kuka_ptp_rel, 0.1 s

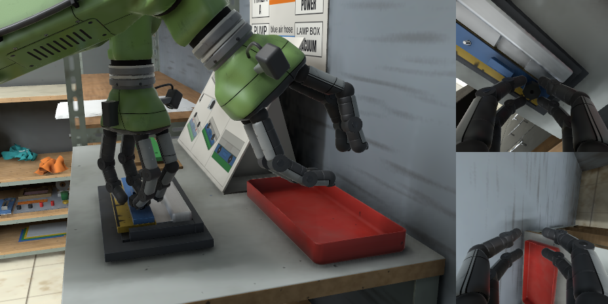R joints 20 -25 72 64 157 80 -40, 593 -391 1022, 64 -24 -73, -76 -4 -65, 30, tips 18 -23 147, 18 23 147, -18 23 147, -18 -23 147. L joints -47 10 50 42 134 128 -55, 425 -168 932, 0 0 -100, 55 -83 0, 16, tips 18 16 146, 18 -16 147, -18 -16 146, -18 17 146. Torso joints 785. Base. Camera 330 -816 1155, 32 91 -25, 94 -33 -2

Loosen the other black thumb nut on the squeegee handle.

L: PTP_REL {A1 0.00, A2 -0.65, A3 1.51, A4 -1.25, A5 0.65, A6 -1.09, A7 -11.28}
L: GRIP(16.6)
